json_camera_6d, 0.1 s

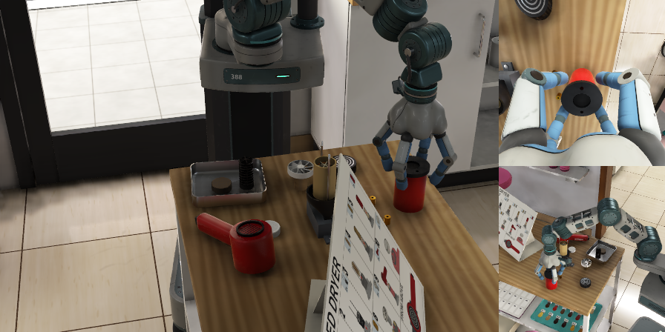R 315 8 1505, 2 84 54, 85 27 -45, 73, tips 0 -45 158, 46 0 157, 0 46 158, -46 0 158. Base. Camera 901, -3 -84 -53
{"arm": {"position": [0.315, 0.008, 1.505], "rotation": [0.525, -0.466, 0.712, 0.851, 0.266, -0.454], "gripper": 0.073, "thumb": [0.000, -0.045, 0.158], "index": [0.046, 0.000, 0.157], "middle": [0.000, 0.046, 0.158], "ring": [-0.046, 0.000, 0.158]}, "base": [0.000, 0.000, 0.000]}

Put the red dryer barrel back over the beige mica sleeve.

{"arm": {"position": [0.315, 0.008, 1.506], "rotation": [0.526, -0.465, 0.712, 0.850, 0.264, -0.455], "gripper": 0.063, "thumb": [0.000, -0.040, 0.158], "index": [0.041, 0.000, 0.157], "middle": [0.000, 0.040, 0.158], "ring": [-0.040, 0.000, 0.158]}, "base": [0.000, 0.000, 0.000]}
